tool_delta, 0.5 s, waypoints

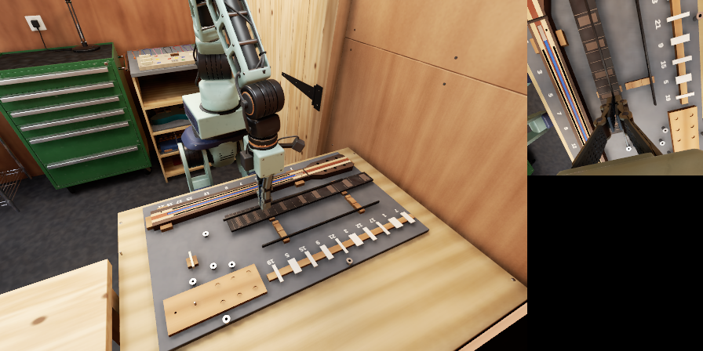R 0 486 479, 1 100 0, 41 -1 -91, 3. Base. Camera 561, 0 64 77, 100 1 0

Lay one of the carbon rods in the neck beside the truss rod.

R423419500501501500497 B500500500
